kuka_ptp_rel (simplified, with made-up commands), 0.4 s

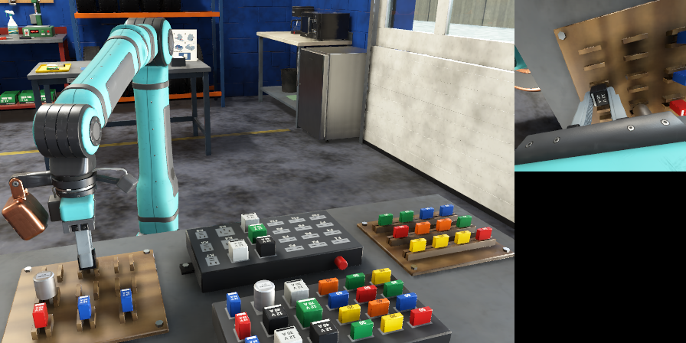R joints 15 -10 114 0 76 71, 530 -124 36, 0 0 -100, 100 7 0, 27. Camera 1283 1 460, -91 22 -36, 23 97 0

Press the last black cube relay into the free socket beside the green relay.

PTP_REL {A1 -2.18, A2 -0.78, A3 -3.63, A4 -0.01, A5 4.40, A6 2.18}
GRIP(0.0)
